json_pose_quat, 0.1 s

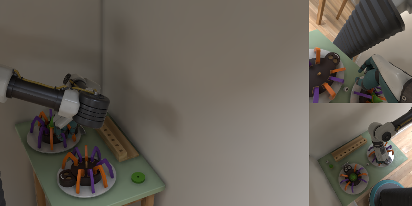R 262 -360 153, 16 5 -99, -54 84 -5, 7, tips 15 31 124, 15 63 125, 6 44 74, -10 40 66, -21 39 59. Base. Camera -1008 -686 1156, 84 -1 -54, 3 -100 7
{"arm": {"position": [0.262, -0.360, 0.153], "rotation": [0.084, -0.284, 0.955, -0.001], "gripper": 0.007, "thumb": [0.015, 0.031, 0.124], "index": [0.015, 0.063, 0.125], "middle": [0.006, 0.044, 0.074], "ring": [-0.010, 0.040, 0.066], "little": [-0.021, 0.039, 0.059]}, "base": [0.000, 0.000, 0.000]}

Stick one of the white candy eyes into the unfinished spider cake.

{"arm": {"position": [0.259, -0.362, 0.154], "rotation": [0.086, -0.284, 0.955, -0.001], "thumb": [0.015, 0.032, 0.124], "index": [0.015, 0.062, 0.125], "middle": [0.007, 0.044, 0.074]}, "base": [0.008, 0.006, -0.015]}
